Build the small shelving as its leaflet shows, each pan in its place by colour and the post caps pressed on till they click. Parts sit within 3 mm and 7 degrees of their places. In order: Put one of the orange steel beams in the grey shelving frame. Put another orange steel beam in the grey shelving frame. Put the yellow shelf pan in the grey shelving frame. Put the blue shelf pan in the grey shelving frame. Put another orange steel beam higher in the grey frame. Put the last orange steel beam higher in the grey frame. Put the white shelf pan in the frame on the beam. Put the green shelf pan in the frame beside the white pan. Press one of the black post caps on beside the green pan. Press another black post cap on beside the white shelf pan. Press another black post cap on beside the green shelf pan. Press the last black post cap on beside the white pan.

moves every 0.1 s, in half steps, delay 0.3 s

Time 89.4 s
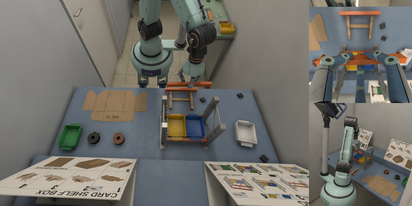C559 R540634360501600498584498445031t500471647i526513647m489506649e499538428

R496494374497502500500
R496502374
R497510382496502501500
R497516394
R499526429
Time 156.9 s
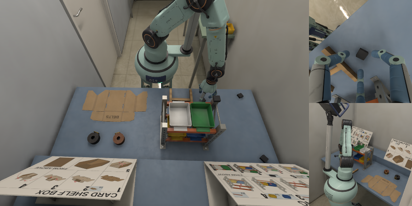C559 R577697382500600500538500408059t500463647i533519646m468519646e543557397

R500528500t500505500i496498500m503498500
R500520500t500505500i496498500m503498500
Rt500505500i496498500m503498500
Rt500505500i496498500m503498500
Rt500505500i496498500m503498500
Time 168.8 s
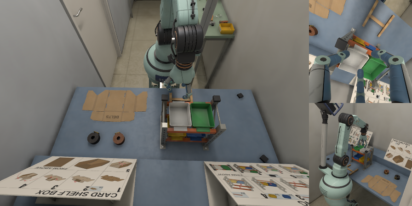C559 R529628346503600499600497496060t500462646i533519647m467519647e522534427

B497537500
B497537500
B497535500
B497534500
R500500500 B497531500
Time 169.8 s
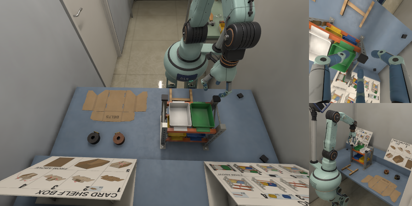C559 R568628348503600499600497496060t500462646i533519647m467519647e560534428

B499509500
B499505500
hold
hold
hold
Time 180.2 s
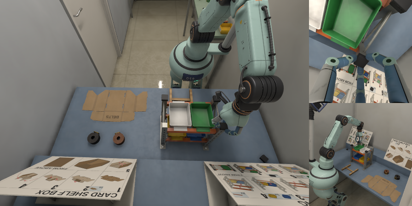C559 R569639307501600500600499496027t500482645i520512646m480511646e567551390

hold
R500506500
R500510500
R500512500
R500516500t500512494i476491488m524492488
R500516500
R500516500
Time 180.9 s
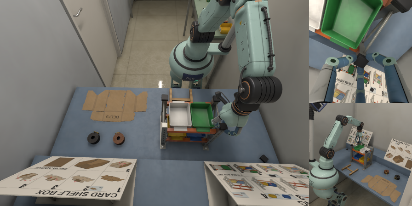C559 R569640307501600500600499496027t500482645i520512646m480512646e567551390

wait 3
R503508500
R503502500
R502498499t500511495
R500494500
hold
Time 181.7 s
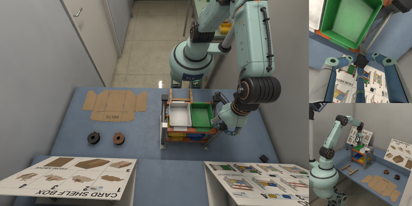C559 R569640307502600500600498495027t500482645i520512646m480512646e567551390

hold
Rm526492487
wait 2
Rt500506498i487495495m513496495
R500494500t500499500i499500500m500499500
Rt500498500i502501500m498501500
Rt500496500i503502500m497502500
Rt500488500i508505499m492506499
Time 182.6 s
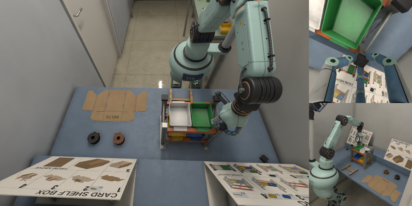C559 R569640307501600500600499496029t500481646i521512647m479512647e567551390

Rt500485501i511506500m489507500
Ri507504500m493504500
R501500502
hold
R500500500
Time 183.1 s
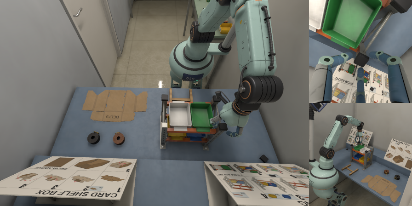C559 R569639307501600500600499496054t500466646i531518647m469518646e567551390

hold
R500492500
R500482500
R500468500
R500458500
R500460500
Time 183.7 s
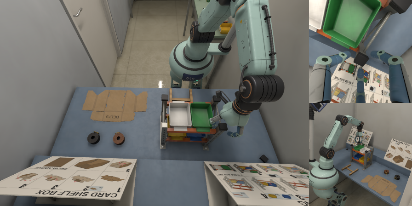C559 R569637307501600500600499496056t500464647i531518647m469518646e567550390

R502468499
R500482500
R500494500
hold
hold
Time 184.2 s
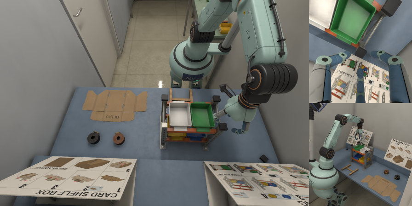C559 R569628307501600500600499496056t500464647i531518647m469518646e567549392

R519502495498496501500t500506500i495497500m505497500
R544506488495492504500t500512500i490494500m510494500
R573514479489488506500t500512500i490494500m510494500
R592520474485482507500t500512500i490494500m510494500
R607528470485480507500t500511500i489494500m510494500
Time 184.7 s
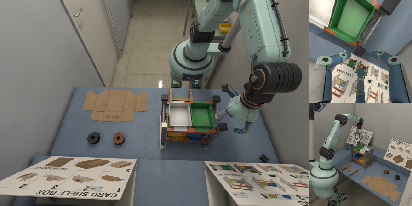C559 R573629306500600498600500498046t500470647i527516647m473516647e568550392

R611538469483480508500t500503499i496498499m503498499
R611548469482478507500t500508496i489494495m511494495
R607554470484478505500t500502499i497498499m502499499
R605560471483480504500t500508497i491494496m509495496
R605562471483480504500t500511496i487492493m513492493
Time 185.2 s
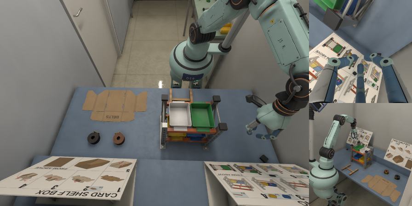C559 R601637298494599484598508516017t500484645i514509645m485509645e580554388

R603562471483478504500t500498502i502501502m499501502
R600568471484478503500t500498501i500500501m499500501
R592578474483480501500t500494503i506504504m493504504
R578592478486484501500t500497502m496502503
R557606485490488500500
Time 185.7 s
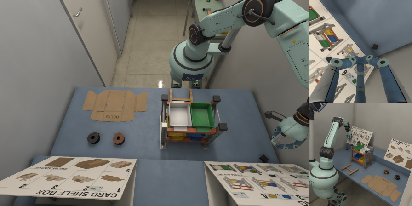C559 R629654289495595469593516533005t500488645i509505644m491505644e594565380

R537616488492492499500
R521614494494494499500
R510602497497496500500
R503582497
R500554500
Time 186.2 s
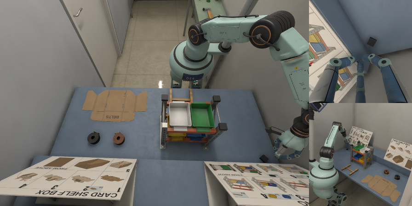C559 R644682285497592460589521541013t500485647i512507646m487507647e605582373

R498526501499500498500
hold
hold
hold
hold
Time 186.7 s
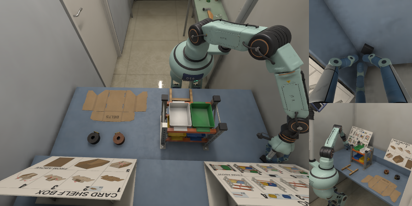C559 R645695285498591459589520542013t500485647i513507646m487507647e607589370

R499510498t500502499i498499499m503498499
R497520497t500508497i491495496m510495495
R497524497t500503499i497498499m503498498
R499522498t500507497i491495495m509495495
R500520500t500499501i501500501m499501501
R500516500t500505498i493496497m507496497
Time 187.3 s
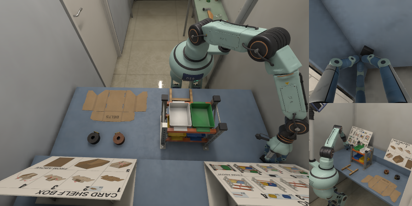C559 R644699284498591460589520542002t500490645i508504644m493504644e607591369

R500508500t500499502i502501503m498501503
Rt500503499i497499499m504498499
Rt500501500i500500501m501500500
Rt500499501i503502502m499501501
Rt500499501i504503503
hold
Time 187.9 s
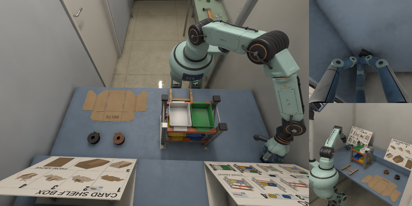C559 R644701284498591459589520542001t500490647i506503645m492504646e607593368

Ri505503503m500501500
R497504503503500500500i505504504
R495506507506500501500i506504504
R490506516508500501500i507504504
R486504524513500500500i508505504
R483504527514500499500i509505505
R485506525514500499500i510505505
R488506520511500501500
